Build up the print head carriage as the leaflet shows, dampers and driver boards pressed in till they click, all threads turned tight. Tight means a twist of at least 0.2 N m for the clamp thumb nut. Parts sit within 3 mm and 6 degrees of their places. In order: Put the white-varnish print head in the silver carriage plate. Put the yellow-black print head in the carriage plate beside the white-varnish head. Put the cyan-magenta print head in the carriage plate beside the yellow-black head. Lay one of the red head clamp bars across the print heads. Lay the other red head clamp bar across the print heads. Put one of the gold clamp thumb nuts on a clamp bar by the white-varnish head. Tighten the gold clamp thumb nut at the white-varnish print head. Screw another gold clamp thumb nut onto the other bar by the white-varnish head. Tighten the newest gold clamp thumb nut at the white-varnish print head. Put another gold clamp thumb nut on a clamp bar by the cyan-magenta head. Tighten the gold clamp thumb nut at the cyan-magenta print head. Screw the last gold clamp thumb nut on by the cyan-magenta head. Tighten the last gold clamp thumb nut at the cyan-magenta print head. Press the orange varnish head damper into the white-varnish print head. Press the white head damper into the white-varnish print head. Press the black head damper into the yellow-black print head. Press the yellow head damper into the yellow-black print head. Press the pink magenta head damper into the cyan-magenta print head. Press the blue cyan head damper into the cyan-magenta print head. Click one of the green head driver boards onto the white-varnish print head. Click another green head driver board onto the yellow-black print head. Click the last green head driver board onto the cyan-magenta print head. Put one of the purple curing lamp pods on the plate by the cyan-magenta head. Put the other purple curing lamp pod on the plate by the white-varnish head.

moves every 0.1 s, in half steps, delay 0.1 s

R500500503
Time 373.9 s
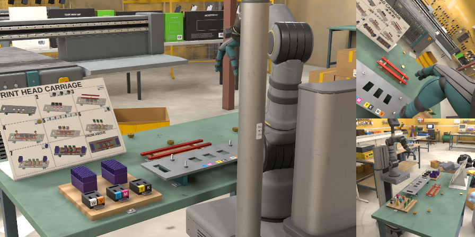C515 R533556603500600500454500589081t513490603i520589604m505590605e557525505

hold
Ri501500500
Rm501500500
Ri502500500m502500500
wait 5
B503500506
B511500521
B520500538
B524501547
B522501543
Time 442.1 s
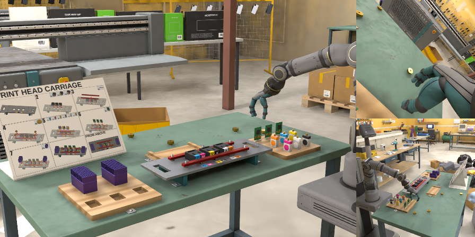C515 R573616699500600499442501581042t513512605i520566606m506566605e645548624

R410538610e451612634
R417554600e445622616
R434568581e450614590
R456572555e463588559
R476564532503500500500e477556533
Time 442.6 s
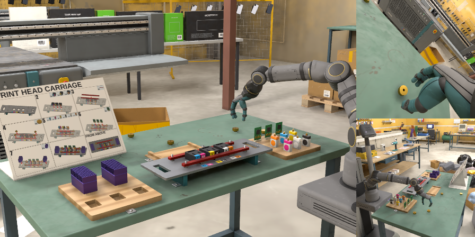C515 R557625718500600499442501582042t513512605i520566606m506566605e637569649

R491546516e490530517
R496528505
hold
hold
hold
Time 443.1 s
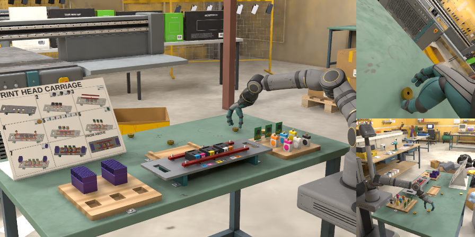C515 R555633721500600500442500581042t513512605i520566606m506566605e634576654

hold
R502498501
hold
R502504501t500506500i500495500m500495500
R502512501
R502520501t500506500i500494500m500495500
R500524500t500505500i500494500m500495500
R500520500t500505500i500494500m500495500
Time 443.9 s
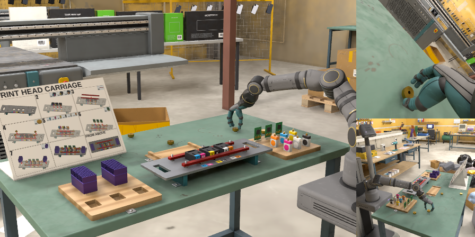C515 R555634721500600500442500581032t513517605i520562606m506562605e634577654

Rt500505500i500494500m500495500
Rt500505500i500494500m500494500
R503502500t500501500i500493500m500494500
Rt500503499i500497499m499498499
Rt501510497i499496498m499497498
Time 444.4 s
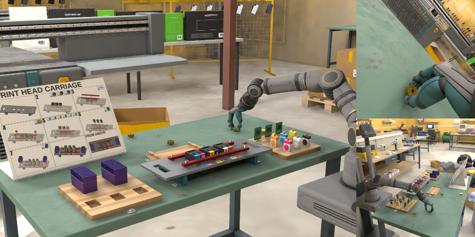C515 R555636721500600500442500581021t513521605i520554606m506555606e634577654

Rt502517495i499495497m499496497
Rt502517495i499493497m500495497
R500496500i499492498m500493498e504508505
R500490500t500510498i499494499m500495499e504508505
R500472500e506502502
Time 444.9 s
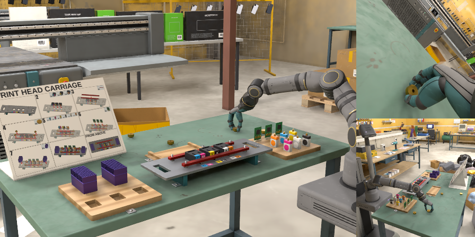C515 R555637721500600500442500581019t513523604i520554605m505555605e634578655

R501446496
R505420484t501511497
R512400464
R523396437
R530410407
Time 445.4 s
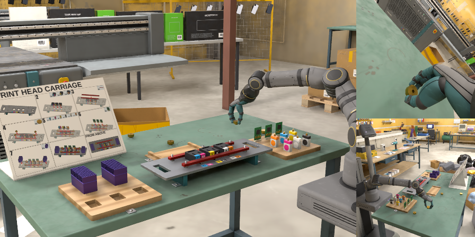C515 R556626719500600500442500582019t512523604i520554606m505555605e636574653

R538434386t502512497i499494498m500494498
R543460370t502513497i499493498
R545480361t502515496i498492498m500493497
R545492358e546418387
R543498357e536428379
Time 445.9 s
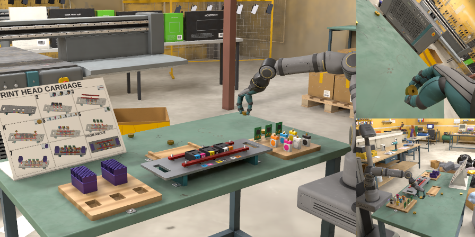C515 R562613698499600501442499581019t512523604i520554605m505555605e648558639

R537502355e532442381
R528504353e535462401
R514504352e536480429
R491502356e521488453
R465498363e494488465
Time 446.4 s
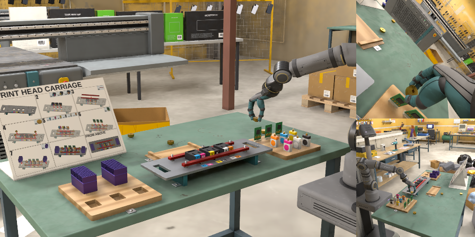C515 R568612673499600501442499581019t512523604i520554606m505555605e656547618

R435496381e455484463
R408496400498500499500e414480448
R390500420
R385506433
R397514447
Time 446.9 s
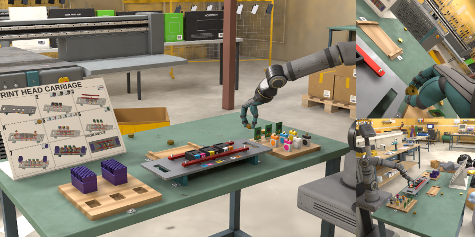C515 R556612647501600500442500582019t512523604i519554606m505555605e647544609

R419526461
R445530476
R470528490
R488520499
Rt502510497i500494498m500495498
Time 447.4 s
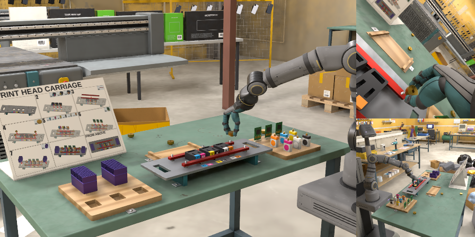C515 R541617639501600500442500582019t512523604i519554606m505555605e628545593

hold
hold
R502500501
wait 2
R500500503499500502500
R500504503499500504500
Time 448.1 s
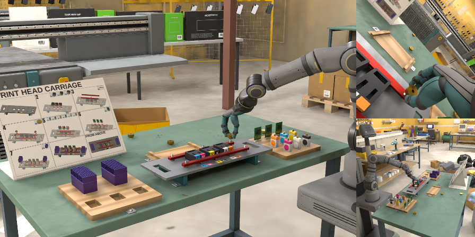C515 R541618639500600500442500582019t513522604i521553605m506555605e627545592

R500508503
R500510503499500504500
R499512502
R500512503
R502510501
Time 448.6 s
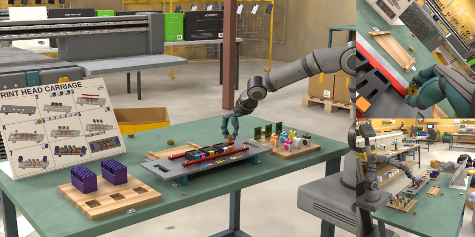C515 R540620639498600500442499582019t513522604i521553605m506555605e627545592

R502506501
Rt501512497
Rt501511498m500496499
Rt501512497i498494498
Rt502513497m500495498
Rt502515496i498493498m499494498
Rt501507498i500496499m500497499
Rt500499500i501500500m500500501
Ri501501500m500501500
Rt500498500i500502500m500502500
R490500500501500498500t500498500i500502500m500502500
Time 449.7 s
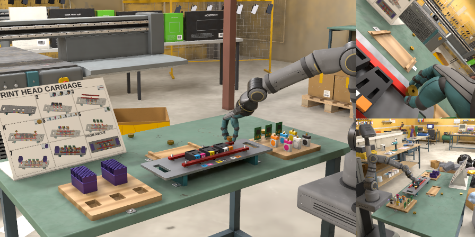C515 R540621639497600499442499582022t513521604i521554605m506556606e626545592

R468500496502500497500t500497500i500503500m500503500
R465500483501500496500
R480502470
R520500480t500501500i500502500
R564498515500500500500t500501500i499502500
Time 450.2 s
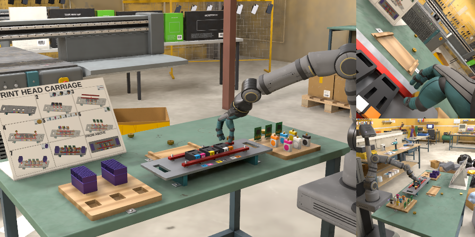C515 R536621636500600500442500582028t512518604i521558605m506559605e622547589

R569500545e555480534
R541502556
R493504532
R445500493
R438502463
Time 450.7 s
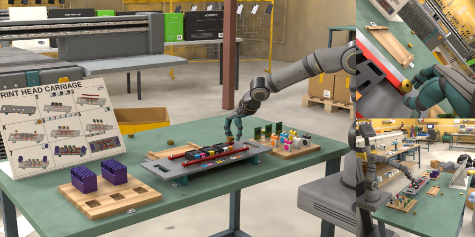C515 R543621642499600500442500582029t513519604i520560606m506560605e628545592

R460502447
R507500468t503504500
R560498510t501502500
R569498545
R541502556
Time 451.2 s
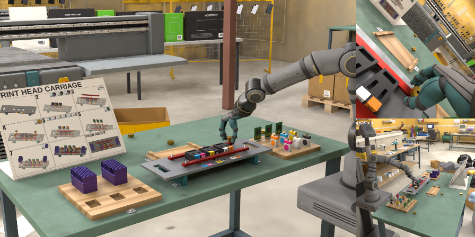C515 R541621637499600501442499582030t513519605i520560606m506564606e625546589

R492504534
R445502493
R438502463
R461502445
R505500466t505504500
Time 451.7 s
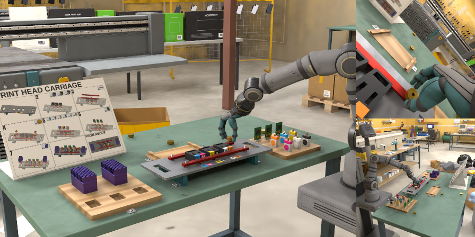C515 R538621639500600500442500582031t510516605i520560606m506560605e623547589

R560498510t502502500
R569498545e555480534
R541502556
R493504532
R445502493t499500500
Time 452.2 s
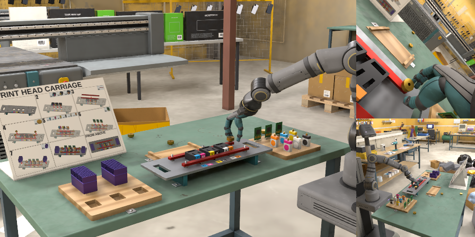C515 R544621641499600500442500581029t513519605i520561606m506560605e628545591

R438502463
R460502447
R507500468t503504500
R560498510
R569498542
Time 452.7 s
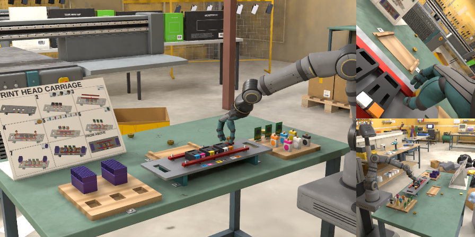C515 R538622636500600500442499582029t512519605i520560606m506560605e622547587

R541502556
R492504534
R446502495
R438502463
R461502445
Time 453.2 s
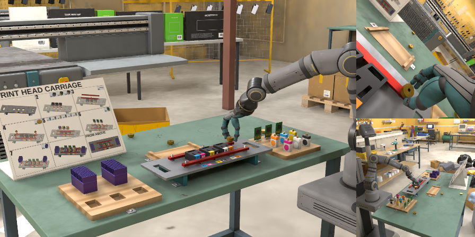C515 R540621641500600500442500582031t510516605i520560606m506560605e625546590

R505500466t504504499
R557498511
R567498543
R541502556
R493502532t499499500
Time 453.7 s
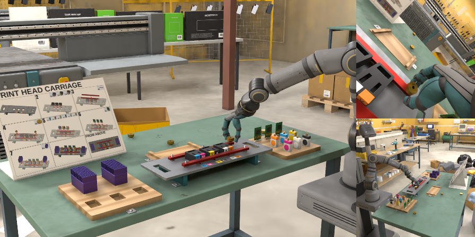C515 R543621639499600500442499581030t513520604i520563606m506561606e627545590

R446502495
R438502463
R461502445
R507500468t503505500e515498486
R560498510t501502500
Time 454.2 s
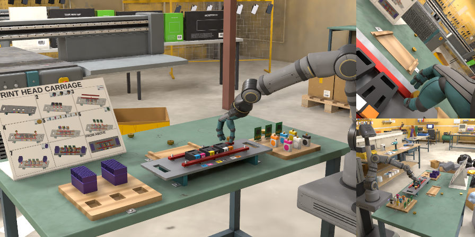C515 R537622638500600500442500582030t511517604i520560606m506560605e621548587

R569498545
R541502556
R493504532
R445502493
R433502472
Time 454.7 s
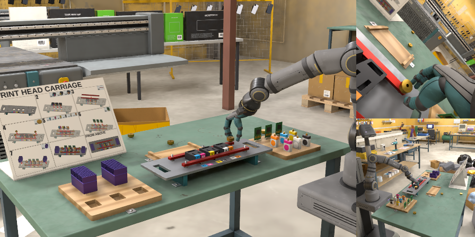C515 R544622642499600500442500582029t513519604i520560606m506560605e627545590

R449502471
Rt503505500
hold
Rt501501500
hold
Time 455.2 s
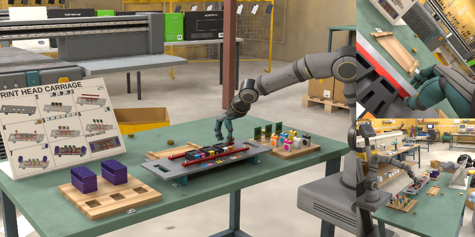C515 R535622638500600500442500582028t513519604i520560606m506560605e619549586

hold
hold
hold
R502498504
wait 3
R509500484
R521500476
R552498497
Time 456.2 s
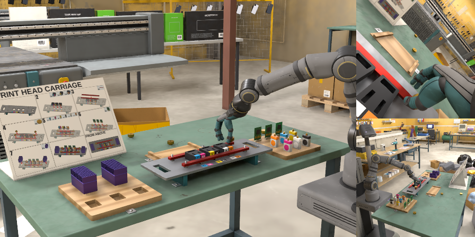C515 R536622637500600500442500582028t513519604i520560606m506560605e620549586

R576498532
R559500552
R520502550
R468502516
R434502478
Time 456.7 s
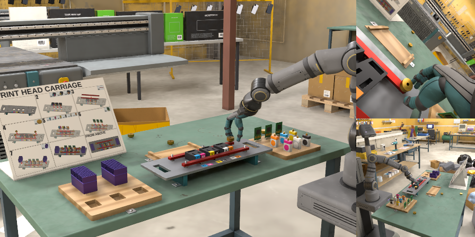C515 R544622642499600500442500582028t513519604i520560606m506560605e628545590

R448502453
R480502450
R532500487t503504500
R571498529
R557500551
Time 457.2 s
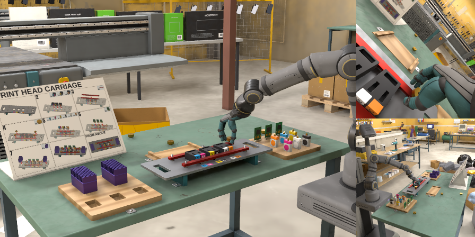C515 R539622636499600501442499582030t513519605i520560606m506562606e623547586

R518502549
R466502515t499500500
R434502478
R448502453
R480502450t504503500
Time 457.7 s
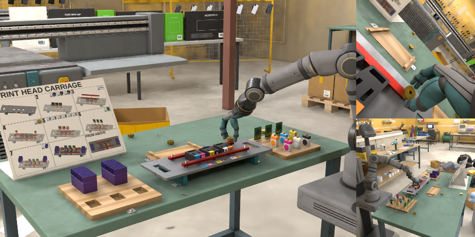C515 R539622640500600500442500582032t508515605i520560606m506560605e623547589

R532500487t504505500
R571498529t502501500e559476527
R557500551e537484528
R519502547
R468502513
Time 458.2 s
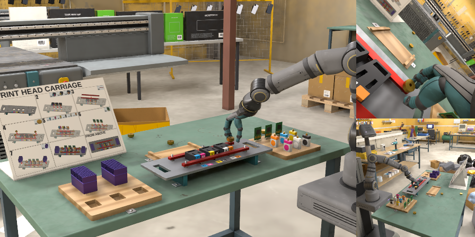C515 R544622641499600500442499581029t513519605i520561606m506560605e628545589

R434502478t499500500
R446502452
R479502449t503503500
R532500487
R573498530
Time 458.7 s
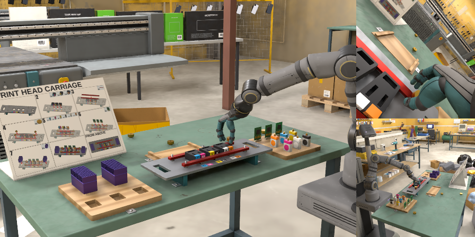C515 R537622636500600500442500582029t512518605i520560606m506560605e621548586

R557500553
R520502550
R466502515i499496499
R435502476i500499500
R448502453
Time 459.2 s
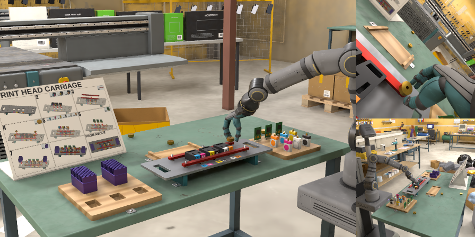C515 R542622642500600500442500582029t512519605i520560605m506560605e625546589

R479502449
R532500487t503504499
R571498529
R559500552
R520502550
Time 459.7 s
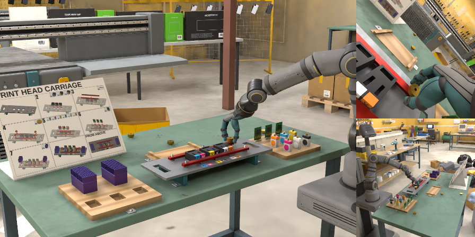C515 R542622638499600501442499581030t513520604i521562606m506562606e625546587

R466502515i499496499
R435502476i500499500
R448504453
R480502450
R532500487t503504500
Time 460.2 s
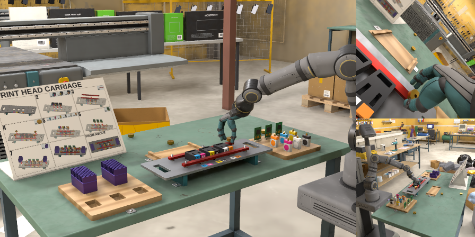C515 R537622638500600500442500582030t512517604i520560606m506560605e621548587

R571498529
R557500551
R518502549t500499500
R466502515i499496499
R434502478
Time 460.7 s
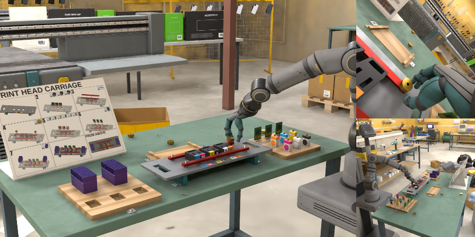C515 R544622642499600500442500582028t513519604i520560606m506560605e627545590

R448502453
R476502449t503503500
R508500479t503505500i500501500
R528500513t501502500
R527500528
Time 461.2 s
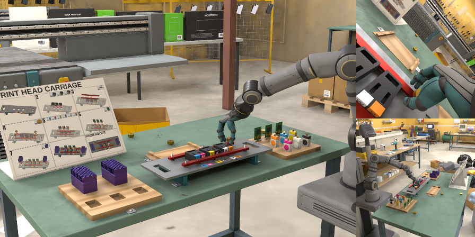C515 R537622636500600500442500582028t513518604i520559605m506560605e622548586

R518500523
hold
hold
hold
hold
R481496498
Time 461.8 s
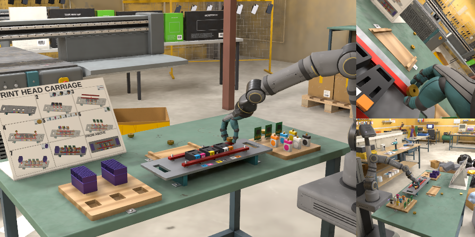C515 R540622639500600500442500582028t513519604i520560605m506560605e624547588

R463494492
R471496478
R495498471
R541496496e539486505
R573496533e560476530
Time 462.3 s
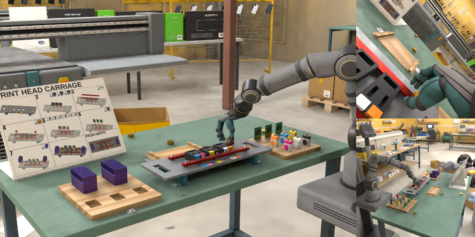C515 R536622636500600500442500582028t513519604i520560605m506560605e621548586

R557500553498500499500e537484531
R520502550
R469502514
R435502476
R448502453
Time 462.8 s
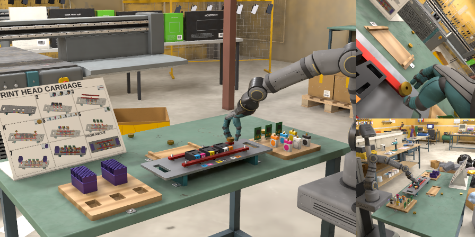C515 R543621642500600500442500582028t513519604i520560605m506560605e625546589

R479502449
R532500487
R571498529
R557500553
R520502550
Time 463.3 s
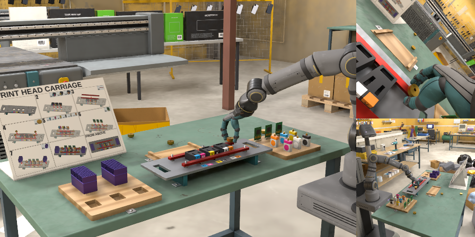C515 R542621638500600500442500581031t513519604i521562606m506563606e625546587

R468502513i499496499
R435502476i500498500
R448502453
R479502452
R534500488
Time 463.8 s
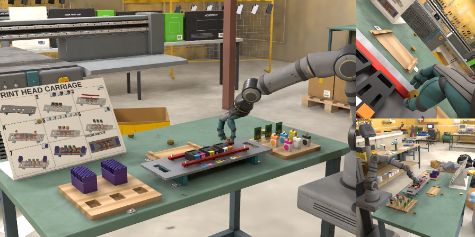C515 R537622638500600500442500582029t512518604i520559605m506560605e621548587

R571498529t500501500
R557500551i500501500
R520502550
R468502516i498496499
R436502479i499498500
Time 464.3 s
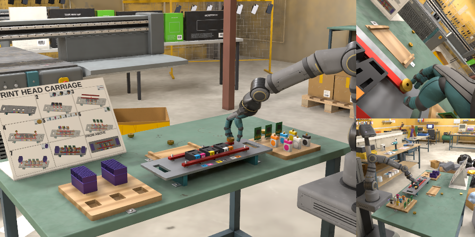C515 R544622642500600500442500582029t513519604i520561605m506560605e627545590

R448502453i500499500
R480502450
R534498488
R571498529e561476529
R556500552
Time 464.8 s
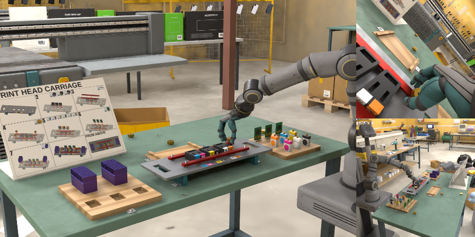C515 R539622636500600500442500581029t512519604i520559605m506562606e623547586

R518504549
R468502513
R435500476
R448502453
R476502449
